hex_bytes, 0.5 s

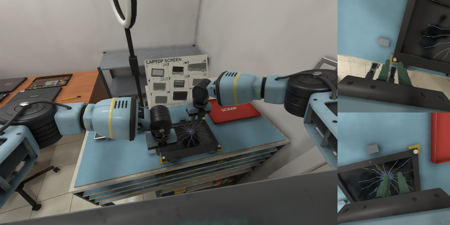R 145 517 450, 0 100 1, 98 -1 22, 22. L -30 511 271, -1 100 -1, 97 1 23, 22. Base. Head -8 45. Camera 588, 0 71 71, 100 0 0

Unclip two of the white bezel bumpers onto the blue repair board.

35FA7D7CC800800800CD47CD8327F6800800800CC8800800800800800
